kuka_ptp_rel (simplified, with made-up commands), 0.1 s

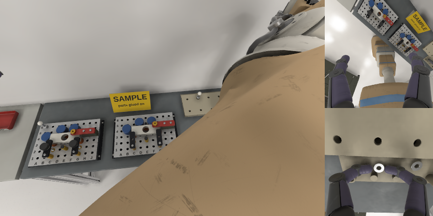R joints 30 79 -123 92 3 -12 -132, 37 -537 2, 0 0 -100, -68 -73 0, 23, tips 0 -21 130, 0 19 130. L joints 147 -9 -136 74 -50 68 -95, 402 77 527, 0 0 -100, 0 -100 0, 126, tips 0 75 146, 0 -74 147. Torso joints 671. Base. Head -49 60. Camera 57 -54 723, 33 -37 -87, -75 -66 0

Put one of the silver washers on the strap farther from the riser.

R: GRIP(15.9)
R: SET_thumb({thumb_x 0.0, thumb_y 1.4, thumb_z 0.0})
R: SET_index({index_x 0.0, index_y -1.5, index_z 0.0})
